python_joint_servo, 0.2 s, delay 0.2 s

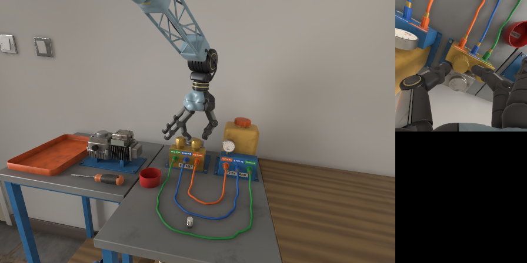R joints 42 65 39 67 -41 61 -135, 843 -329 157, 0 0 -100, -69 72 0, 42, tips 0 -34 175, 30 120 161, 0 32 177, -30 121 160. Torso joints 626. Camera 166 -672 457, 84 42 -35, 48 -88 8
arm.servo_j([0.737, 1.133, 0.680, 1.170, -0.713, 1.065, -2.351])
arm.gripper.move(0.042)
arm.move_thumb(0.000, -0.034, 0.175)
arm.move_index(0.030, 0.120, 0.161)
arm.move_middle(0.000, 0.032, 0.177)
arm.move_ring(-0.030, 0.121, 0.160)
torso.move(0.626)

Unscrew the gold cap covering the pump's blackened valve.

arm.servo_j([0.672, 1.093, 0.538, 1.167, -0.567, 1.024, -1.693])
arm.gripper.move(0.044)
arm.move_thumb(0.000, -0.035, 0.176)
arm.move_index(0.030, 0.124, 0.158)
arm.move_middle(0.000, 0.033, 0.178)
arm.move_ring(-0.030, 0.125, 0.156)
